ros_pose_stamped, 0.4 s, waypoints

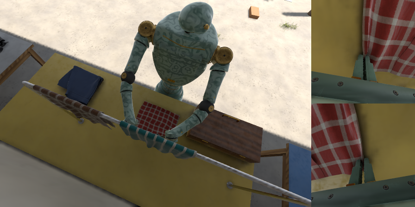R 583 -129 13, -3 1 -100, 100 0 -3, 7. L 565 136 13, -3 1 -100, -100 0 3, 3. Base. Camera 773 52 1073, -39 -9 -92, -37 93 6
right_pose: {position: {x: 0.5827, y: -0.1287, z: 0.0133}, orientation: {x: -0.708, y: -0.706, z: 0.007, w: 0.014}}
right_gripper: {position: 0.0067}
left_pose: {position: {x: 0.5654, y: 0.1362, z: 0.0132}, orientation: {x: 0.706, y: -0.709, z: -0.014, w: 0.008}}
left_gripper: {position: 0.0033}
base: {forward: 0.0000, left: 0.0000, turn_left: 0.000}

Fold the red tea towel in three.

right_pose: {position: {x: 0.5796, y: -0.1296, z: 0.0108}, orientation: {x: -0.708, y: -0.706, z: 0.009, w: 0.015}}
right_gripper: {position: 0.0077}
left_pose: {position: {x: 0.5618, y: 0.1367, z: 0.0106}, orientation: {x: 0.705, y: -0.709, z: -0.017, w: 0.012}}
left_gripper: {position: 0.0013}
